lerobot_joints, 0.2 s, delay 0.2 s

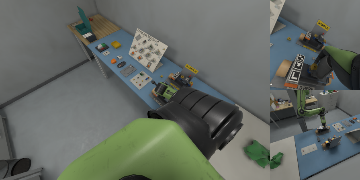R joints -28 41 120 -100 112, 250 -428 135, 0 -2 -100, -8 -100 3, 10, tips 14 31 124, 15 66 125, 7 45 63, -10 43 56. Torso joints 872. Base. Camera 104 -35 809, 40 -26 -88, -54 -84 0
{"j1.pos": -28.5, "j2.pos": 41.0, "j3.pos": 119.6, "j4.pos": -100.4, "j5.pos": 111.9, "grip.pos": 10, "thumb_x.pos": 13.9, "thumb_y.pos": 30.7, "thumb_z.pos": 123.8, "index_x.pos": 14.8, "index_y.pos": 65.6, "index_z.pos": 125.5, "middle_x.pos": 6.6, "middle_y.pos": 44.8, "middle_z.pos": 63.2, "ring_x.pos": -10.1, "ring_y.pos": 43.2, "ring_z.pos": 56.3, "t1.pos": 872.4, "forward.pos": 0.0, "left.pos": 0.0, "turn_left.pos": 0.0}

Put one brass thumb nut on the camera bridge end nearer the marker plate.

{"j1.pos": -28.6, "j2.pos": 41.1, "j3.pos": 119.5, "j4.pos": -100.1, "j5.pos": 111.8, "grip.pos": 13, "thumb_x.pos": 1.4, "thumb_y.pos": 29.9, "thumb_z.pos": 123.7, "index_x.pos": 27.4, "index_y.pos": 66.3, "index_z.pos": 125.4, "middle_x.pos": 6.6, "middle_y.pos": 44.8, "middle_z.pos": 66.2, "ring_x.pos": -10.1, "ring_y.pos": 41.9, "ring_z.pos": 59.0, "t1.pos": 872.3, "forward.pos": 0.0, "left.pos": 0.0, "turn_left.pos": 0.0}
